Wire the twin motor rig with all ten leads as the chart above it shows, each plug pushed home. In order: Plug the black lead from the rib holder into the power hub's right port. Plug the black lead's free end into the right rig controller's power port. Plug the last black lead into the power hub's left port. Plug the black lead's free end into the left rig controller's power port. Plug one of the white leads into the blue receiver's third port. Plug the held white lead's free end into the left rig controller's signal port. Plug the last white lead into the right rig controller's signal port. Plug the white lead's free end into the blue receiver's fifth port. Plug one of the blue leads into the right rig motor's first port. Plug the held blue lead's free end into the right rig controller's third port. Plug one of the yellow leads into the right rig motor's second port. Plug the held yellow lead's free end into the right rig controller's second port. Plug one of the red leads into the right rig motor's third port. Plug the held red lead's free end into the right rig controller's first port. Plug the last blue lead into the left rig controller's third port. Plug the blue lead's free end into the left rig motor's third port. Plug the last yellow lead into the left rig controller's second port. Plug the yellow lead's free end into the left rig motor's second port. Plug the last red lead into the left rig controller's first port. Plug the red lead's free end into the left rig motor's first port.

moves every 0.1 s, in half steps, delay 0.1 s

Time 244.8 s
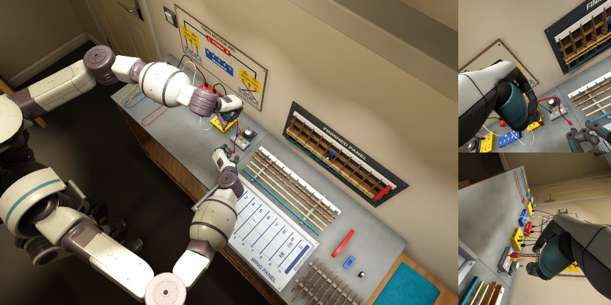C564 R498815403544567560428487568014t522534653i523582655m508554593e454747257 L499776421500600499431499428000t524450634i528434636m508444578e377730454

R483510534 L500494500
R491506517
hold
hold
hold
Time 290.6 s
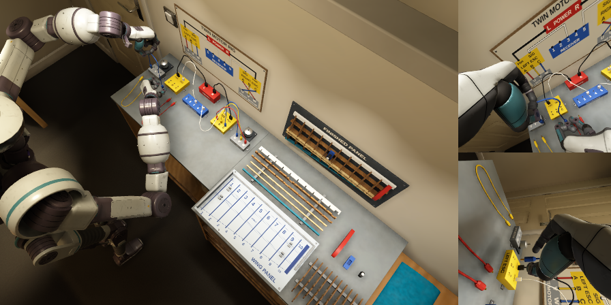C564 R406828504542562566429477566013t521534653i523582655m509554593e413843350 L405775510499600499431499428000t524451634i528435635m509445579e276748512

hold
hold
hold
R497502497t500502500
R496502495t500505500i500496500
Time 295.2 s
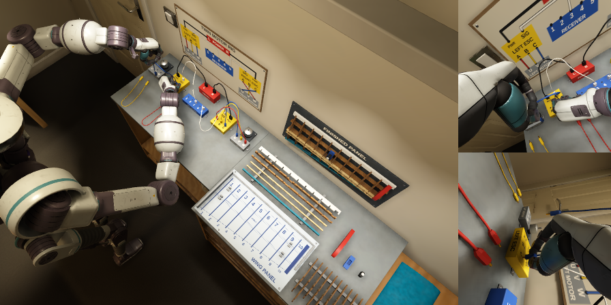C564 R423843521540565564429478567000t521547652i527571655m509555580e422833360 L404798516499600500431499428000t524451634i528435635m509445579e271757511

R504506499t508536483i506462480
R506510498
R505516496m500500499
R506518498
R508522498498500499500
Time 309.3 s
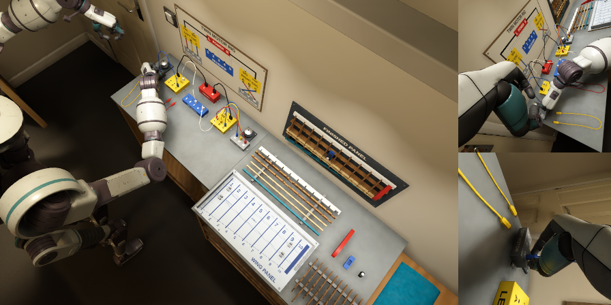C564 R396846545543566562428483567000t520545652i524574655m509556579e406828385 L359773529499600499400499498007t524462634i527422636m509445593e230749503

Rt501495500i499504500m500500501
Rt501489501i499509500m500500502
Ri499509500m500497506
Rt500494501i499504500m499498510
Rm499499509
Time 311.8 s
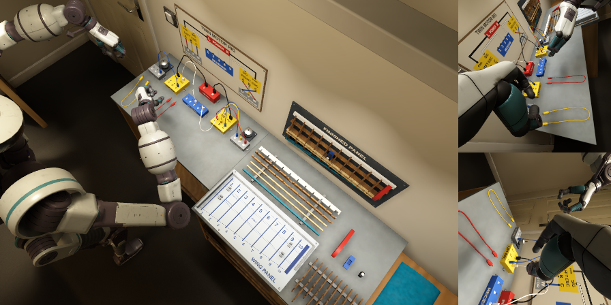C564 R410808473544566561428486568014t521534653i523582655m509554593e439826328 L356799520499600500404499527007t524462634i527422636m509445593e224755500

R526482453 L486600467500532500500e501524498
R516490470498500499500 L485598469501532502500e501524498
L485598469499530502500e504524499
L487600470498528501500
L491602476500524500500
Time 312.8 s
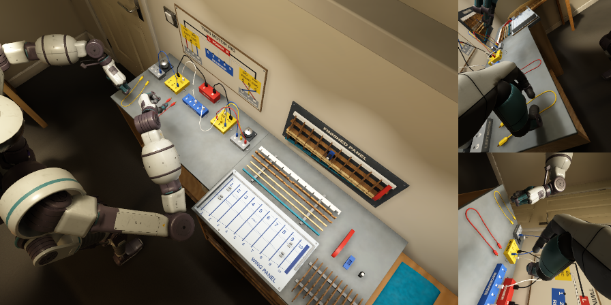C564 R415805464544566560428487568014t521534653i523582655m509554593e443823321 L350847507499600500422499563007t524462634i527422636m509445593e228770499

L498512501
L500502500
hold
L500500500
L498508501
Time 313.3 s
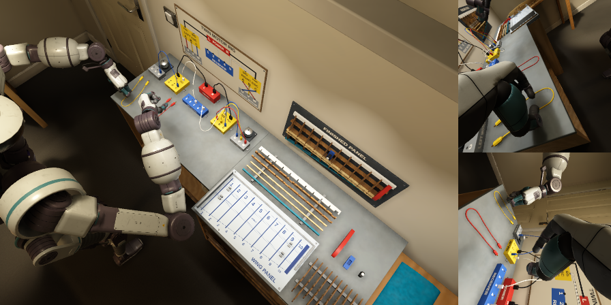C564 R415805464544566560428487568014t521534653i523582655m509554593e443823321 L350850508499600500422499563007t524462634i527422636m509445593e228770499

L498522501
L496536499e502504499
L495544497
L498540499501500498500
L498532499
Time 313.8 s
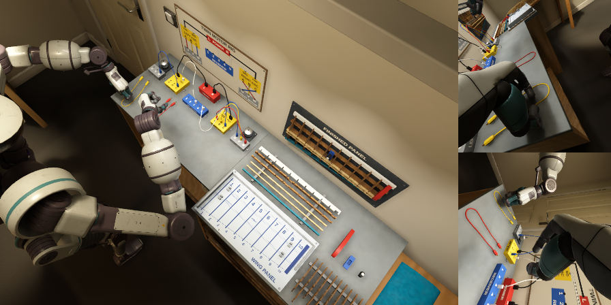C564 R415805464544566560428487568014t521534653i523582655m509554593e443823321 L349859507499600500422499563007t524462634i527422636m509445593e228772498

L500518500
L500508500
Lt500499500
Li499500501
hold
Lt500495500i500502501
Li500504501
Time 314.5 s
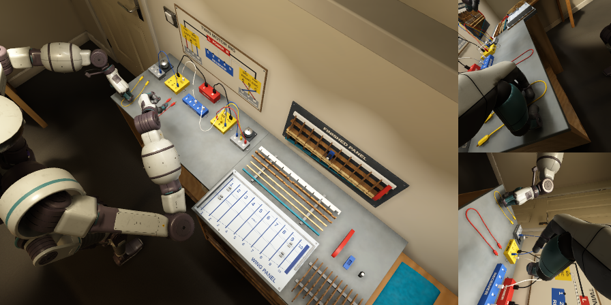C564 R415805463544566560428487568014t521534653i523582655m509554593e443823321 L349860507500600500422500563006t524461633i526423634m509445593e228773498

hold
Lt500497500i501504501
Lt500497500i501504501
Lt500497500
Lt500497500i500504501
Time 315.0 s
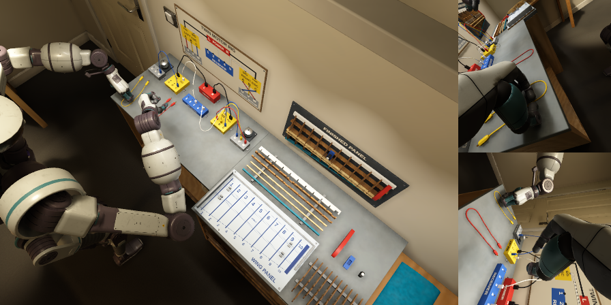C564 R415805464544566560428487568014t521534653i523582655m509554593e443823321 L349860507500600500422500562000t524455633i528429635m509445593e229773498

Lt500496500i500504501
Lt500496500i500504501
Lt500496500i500504501
Lt500496500i500504500
Lt500495500i500504500
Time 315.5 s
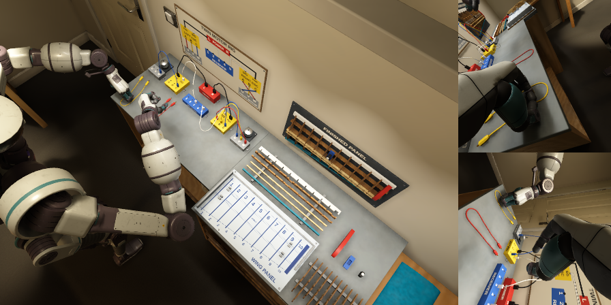C564 R415805463544566560428487568014t521534653i523582655m509554593e443823321 L349860507500600500422500562000t524451634i528434635m509445593e229773498

Lt500498498i500502499
Lt501496497i501504498m500500497
Lm500501496
hold
Lm500500496
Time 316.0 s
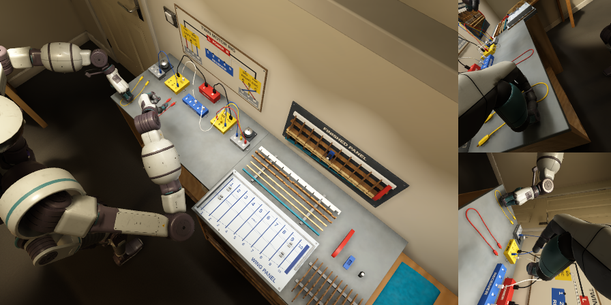C564 R415805463544566560428487568014t521534653i523582655m509554593e443823321 L349860507500600500422500562000t524451634i528434635m509446589e229773498

Lm500500496
Lm500500496
Lt501492496i501507497m500500496
Lt502487493i502512494
L498502501t502485492i502514493m500500497
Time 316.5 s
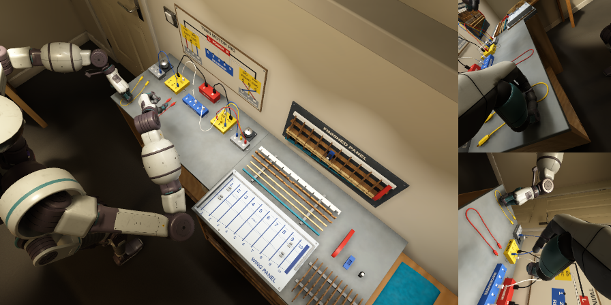C564 R415805463544566560428487568014t521534653i523582655m509554593e443823321 L349860507500600500422500562000t524450634i528434635m509446583e229773498

L498496501m500499497
L501486502500496500500i502513492m500499497
L506476507500490500500i501513492
L514464512500484500500t501484491m500499498
L523456520500476500500
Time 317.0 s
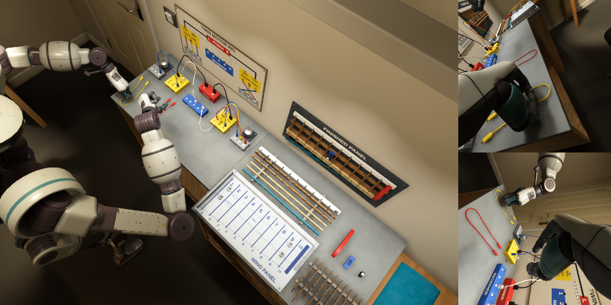C564 R415805464544566560428487568014t521534653i523582655m509554593e443823321 L351856509500600500418500557000t524450634i528435636m509444579e228772498

L527448527500468500500
L529442529500464500500
R500500500 L531438528500464500500i503514491e500474506
L532438530500462500500
L532438530500462500500
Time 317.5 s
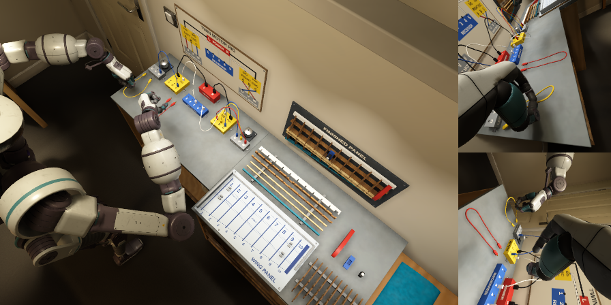C564 R415805464544566560428487568014t521534653i523582655m509554593e443823321 L359840517499600500404499528000t524450635i528435636m509444579e228766500

L534438530499462498500
L534438530501464498500
L532438530502464499500
L531438528500462500500
L529440529500462500500
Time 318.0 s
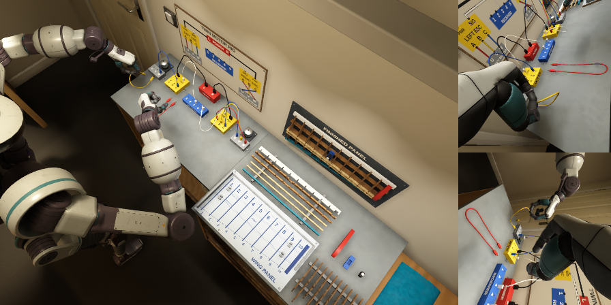C564 R415805464544566560428487568014t521534653i523582655m509554593e443823321 L368824525499600499400499493000t524450635i528435636m509444579e231763502

L528442525500464500500e524482512
L525442522500464500500
L520444519502464499500
L515448516502462499500
L512450511501462502500
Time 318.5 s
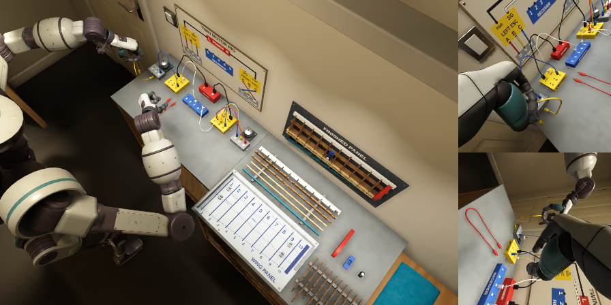C564 R415805464544566560428487568014t521534653i523582655m509554593e443823321 L374808531499600499408499460000t524450635i528435636m509444579e237759504

L507454504501462502500
L508454500500464500500
L511456495500464500500
L517446489501468502500e535480512
L526432482501478502500
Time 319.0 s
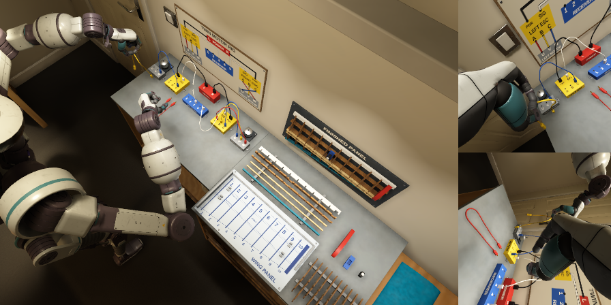C564 R415805464544566560428487568014t521534653i523582655m509554593e443823321 L377795530499600498427498432000t524450635i528435636m509444579e243756507

L535420477502490501500
L543418470
R496502507 L548428467
R491506519 L550446466e562476511
R482512539 L549468469
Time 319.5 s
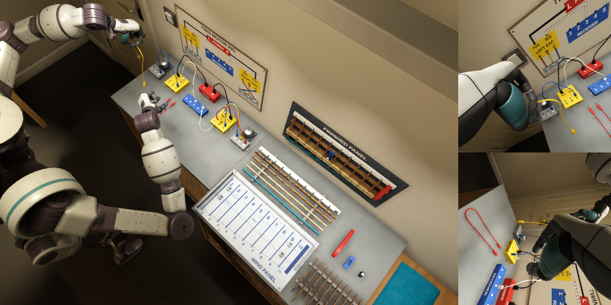C564 R414806465544567560428487568014t521534653i523582655m509554593e442823323 L388776523499600499430499429000t524450635i528435636m509444579e258750510

R475516556 L548486471
R467524570 L541500475
R462524582 L532502480
R457526588 L525500484
R455524588e454522583 L517500489
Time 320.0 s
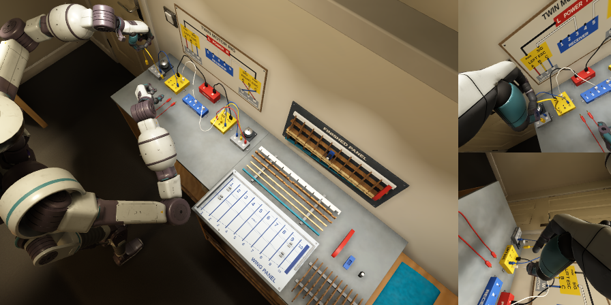C564 R405812485544567560428487568014t521534653i523582655m509554593e435828342 L399774517498600499430498429000t524450635i528435636m509444579e269749511

R460524581502500501500e455520574 L512500492
R465522571 L507500494
R473518556 L503500497
R479512542
R487508525500500500500
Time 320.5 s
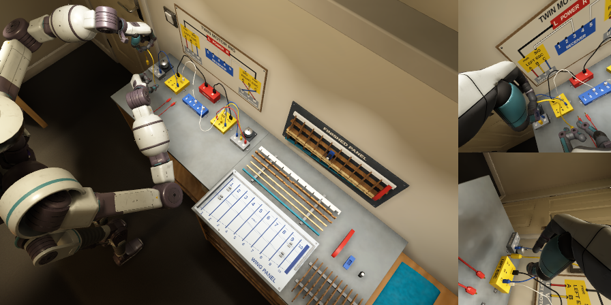C564 R397817502544567560428486568014t521534653i523582655m509554593e426831357 L400774516499600499430499429000t524450635i528435636m509444579e271749512

R495502510
hold
L500500500500498500500
hold
hold
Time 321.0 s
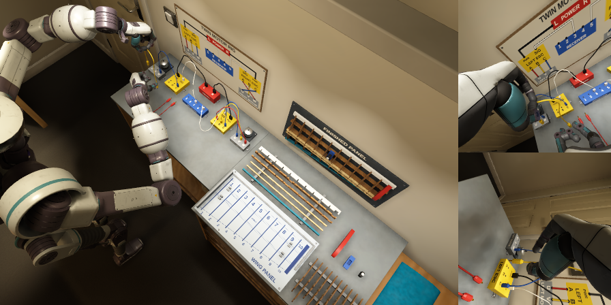C564 R396817503544567560428486568014t521534653i523582655m509554593e425831358 L400774515499600499431499428000t524450635i528435636m509444579e271749512

hold
hold
hold
hold
hold
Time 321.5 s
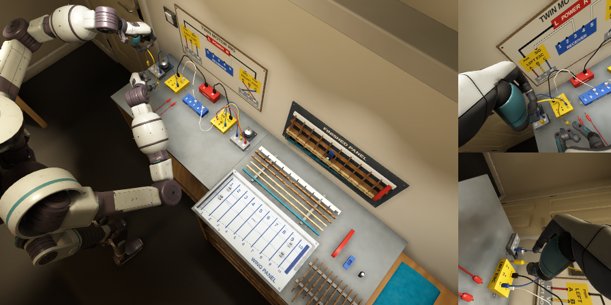C564 R396817503544567560428486568014t521534653i523582655m509554593e425831358 L400774516499600499431499428000t524450635i528435636m509444579e271749512

hold
R503516503500502506500
R509532508498502515500
R514542512497500518500
R518540518498500515500 L502500499
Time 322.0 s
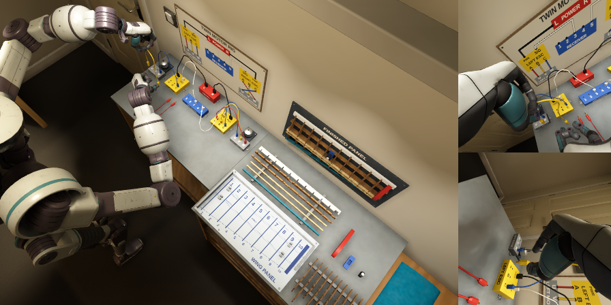C564 R398823505539571559430481569014t521534653i523582655m509554593e424832357 L400774515499600499431499428000t524450635i528435636m509444579e271749512

R518532518498500509500
R515518516
R510506512
hold
hold
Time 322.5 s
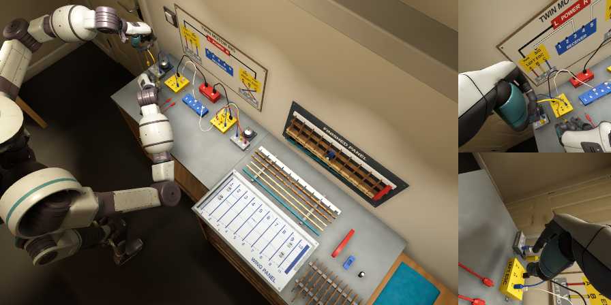C564 R401827508536573558431479569014t521534653i523582655m509554593e424832358 L400774515499600499431499428000t524450635i528435636m509444579e272749512

hold
R504500507504500499500
R508500512507500496500
hold
R501500504
hold
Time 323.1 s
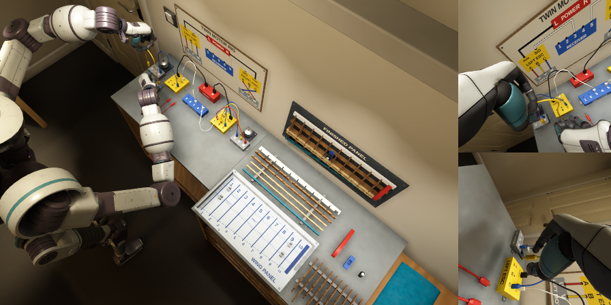C564 R402827510537570561430478568014t521534653i523582655m509554593e423832358 L400775515499600499431499428000t524450635i528435636m509444579e272749512

R500500500
Rt500501500i500499500
R502500501t500505500i500496500
R503500503
R503500503t500504500i500495500
Rt500504500i500495500
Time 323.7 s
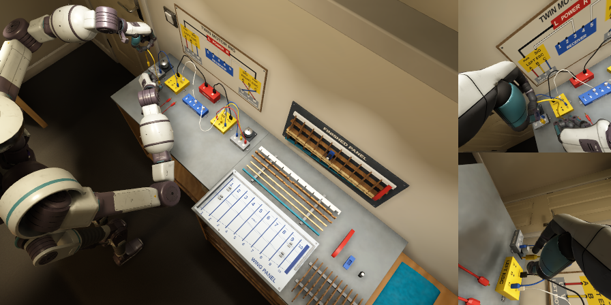C564 R402827510537570561430478568008t521538653i523579655m509554593e424832358 L400774515499600499431499428000t524450635i528435636m509444579e272749512

Rt500504500i500495500
Rt500504500i501495500
Rt500504500i501495500
Rt500504500i501495500
Rt500502499i500498499m500500499
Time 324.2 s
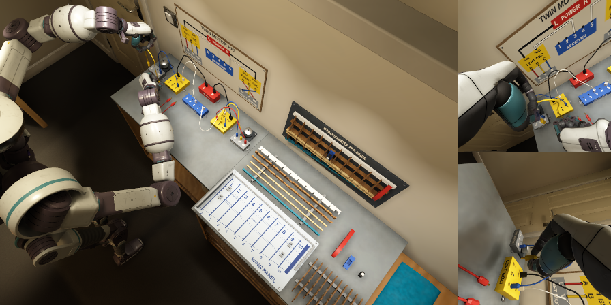C564 R402827511537570561430478568001t521542653i524572655m509554593e424832358 L400774515499600499431499428000t524450635i528435636m509444579e272749512

Rt501506498i501494498m500500497
Rt501510496i501491496m500499496
Rm500500496
R501500502t501510497i501490497m500500496 L498502501
R505504511502510499500m500500496 L497512505
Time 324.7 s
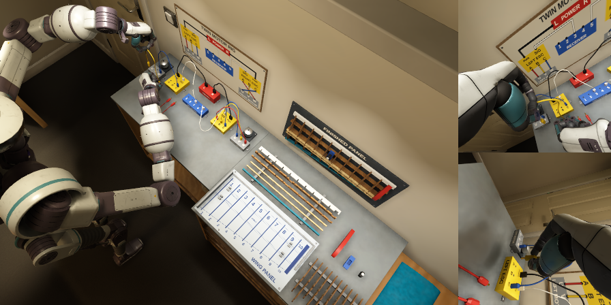C564 R402827511537570561430478568000t521544652i524571654m509554589e424832358 L400774515499600499431499428000t524450635i528435636m509444579e271750512

R511508522501524498500m500500496 L496524514e487504500
R513514530501532496500m500500496 L490542522e479512498
R515512535501538496500 L486552529e474520497
R515514535501540496500m500500496e430524544 L486566536e472526496
R517516535500540494500e451510546 L484574538e470528497
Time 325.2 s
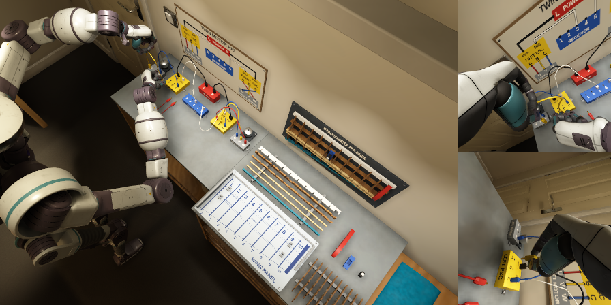C564 R406830517552569550448479583000t521543653i524570655m509554583e409838367 L398784520499600499431499428000t524450635i528435636m509444579e267754511

R522514537502540493500m500500497e454502547 L486566536499500498500
R522516537503538495500m500501498 L488556529
R524524530503532495500 L492542521
R526532524501524496500e480494525 L494532514
R527534515501514496500e517486509 L498514507
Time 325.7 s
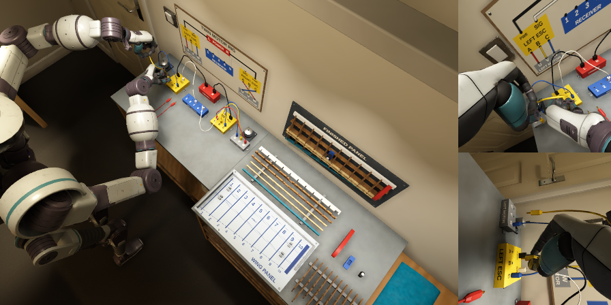C564 R413836525568566531476479595000t521543653i524570655m509556579e398838378 L395800528499600499431498428000t524450635i528435636m509444579e262759510

R525526507e525488499 L501504502
R515518502
hold
hold
hold
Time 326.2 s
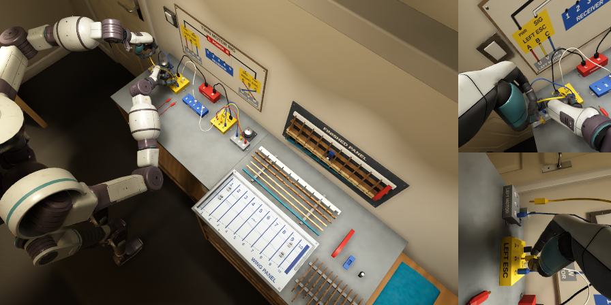C564 R417840527570565529480479596000t521543653i524570655m509556579e401837377 L395801529499600499431499428000t524450635i528435636m509444579e261759510

hold
hold
hold
hold
R498504499
